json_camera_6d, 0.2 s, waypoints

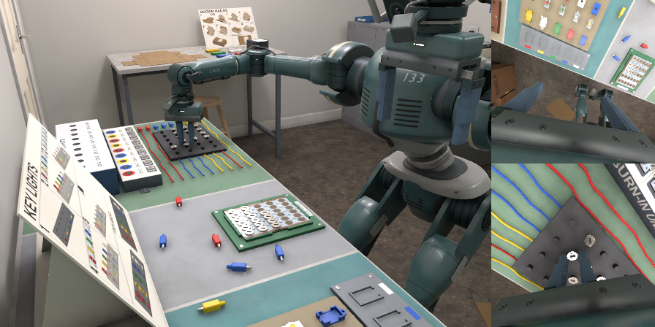R -184 -69 1319, 3 91 42, -99 -4 15, 21. L 238 -56 581, 3 91 41, -54 -33 77, 110. Base. Camera 501, -3 -91 -41
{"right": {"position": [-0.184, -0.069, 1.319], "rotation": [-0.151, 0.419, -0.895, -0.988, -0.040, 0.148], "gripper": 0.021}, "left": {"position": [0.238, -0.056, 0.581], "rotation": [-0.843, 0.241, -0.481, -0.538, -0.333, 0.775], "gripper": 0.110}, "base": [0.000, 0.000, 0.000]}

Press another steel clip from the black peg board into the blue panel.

{"right": {"position": [-0.184, -0.073, 1.317], "rotation": [-0.143, 0.415, -0.898, -0.989, -0.038, 0.140], "gripper": 0.000}, "left": {"position": [0.238, -0.056, 0.581], "rotation": [-0.843, 0.241, -0.481, -0.537, -0.333, 0.775], "gripper": 0.110}, "base": [0.000, 0.000, 0.000]}
